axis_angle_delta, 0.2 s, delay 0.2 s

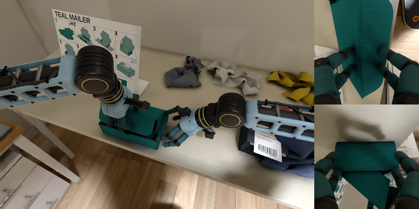R 413 -26 844, 20 66 -73, -96 29 0, 95, tips 18 -56 131, 19 56 131, -19 56 131, -19 -57 131. L 411 108 916, 26 -7 -96, -92 28 -27, 41, tips 19 29 131, 19 -29 131, -19 -29 131, -19 29 131. Base. Head 2 50. Camera 127 2 1306, 64 2 -76, 4 -100 0

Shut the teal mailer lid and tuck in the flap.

right position: 0.0 0.1 -0.8; rotation: -0.90 0.33 0.29 1.2; gripper: 9.5; thumb: 0.0 0.0 0.0; index: 0.0 0.0 0.0; middle: 0.0 -1.0 0.3; ring: 0.0 1.2 0.2
left position: 1.1 -0.4 -1.5; rotation: -0.31 -0.95 0.00 12.0; gripper: 3.9; thumb: -0.1 -0.2 -0.1; index: 0.0 0.1 0.0; middle: 0.0 0.1 -0.1; ring: 0.0 -0.1 0.0
base: 0.0 0.0 0.0
